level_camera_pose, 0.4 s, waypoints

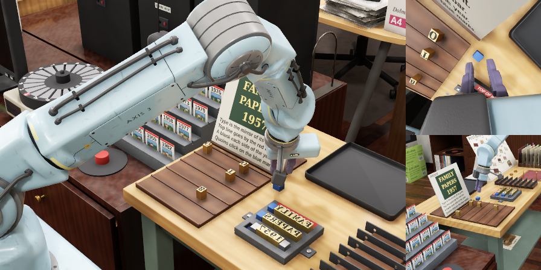R 150 719 1029, -3 96 29, 100 0 9, 22. Base. Camera 769, 0 53 85, 100 1 0
R538680507497596529600500509022 B500500500

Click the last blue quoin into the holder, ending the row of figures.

R539681505472588539581500559022
